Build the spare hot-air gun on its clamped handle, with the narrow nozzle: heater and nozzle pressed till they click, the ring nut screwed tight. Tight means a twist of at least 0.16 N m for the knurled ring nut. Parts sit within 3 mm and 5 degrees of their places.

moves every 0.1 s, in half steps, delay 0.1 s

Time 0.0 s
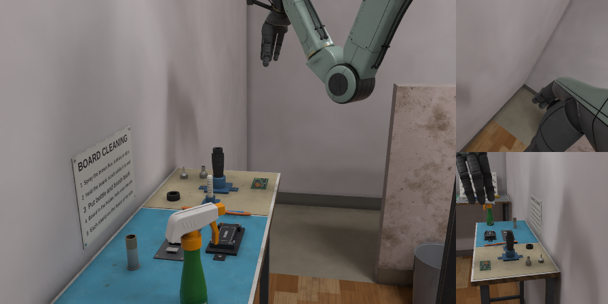C517 R528530597485599506506495600115t519487648i527625649m505626650r484626645e576540518

hold
Rm500498500
Ri497500500m500477498r500488501
Ri495500500m501448482r500451492
Ri493500499m502435455r502430465
Rm502452449r503439437
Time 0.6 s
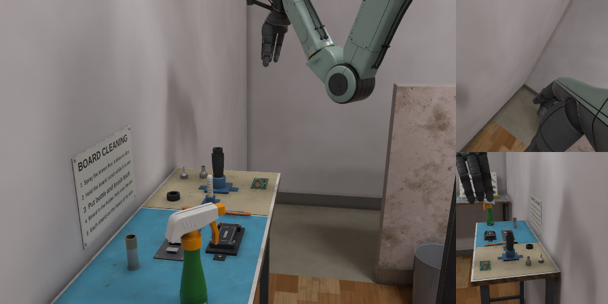C517 R528530597485599506506495600087t519487648i521622649m506563620r483564625e576540518

Rm502479463r504471444
Rm501495485
Rm501498492r500500491
Ri499500500m500500494
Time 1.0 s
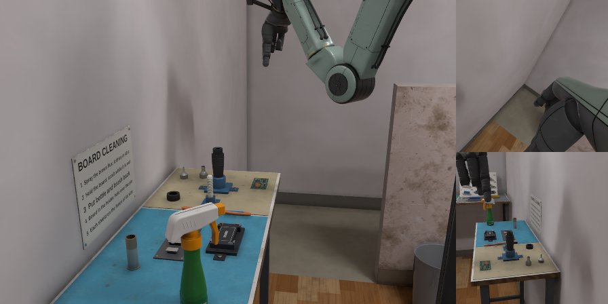C517 R528530597485599506506495600080t520487647i520621650m508552592r487548580e576540518

R498502488t500503501i500497500m500500496
R493504470500502502500t500507501i500494500
R489508444500502504500t500510501i500491500
R485514418500504506500t500511501i500491500
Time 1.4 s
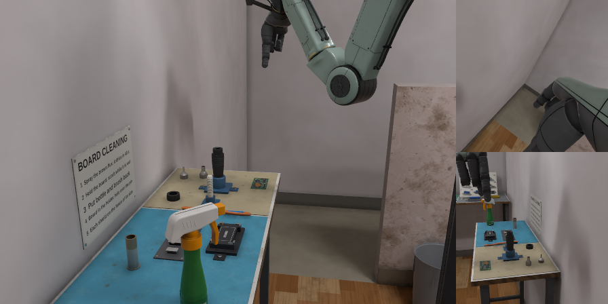C517 R527531591483598506507495600070t520494649i520614650m508553590r487548580e577541514

R478518398502506510500t500510500i500490500
R476522390502506512500t500511500i500489500
R476524390500506514500t500510500i500489500
R478526396498506514500t500510500i500489500
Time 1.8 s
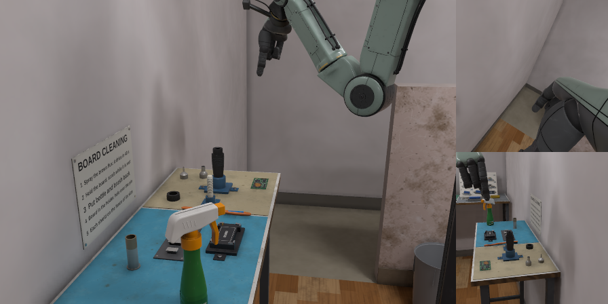C517 R522535567475596510513493599051t520507649i520601650m508553590r487548580e587545499

R478526402498506514500t500510500i500489500
R478528408500506514500t500509500i500489500
R478528410500506512500t500509500i500489500
R476530412498506514500t500510500i500495500
